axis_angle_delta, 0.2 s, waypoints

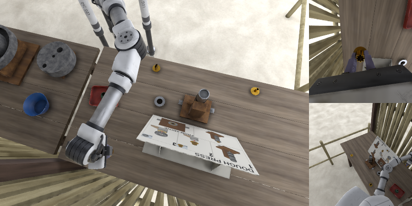R 900 -51 177, 0 0 -100, -100 8 0, 23. Base. Camera 939 178 901, -29 -3 -96, 11 99 -6

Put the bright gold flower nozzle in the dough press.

position: -1.7 3.2 9.0; rotation: -0.01 -0.02 1.00 10.9; gripper: 0.0
base: 0.0 0.0 0.0
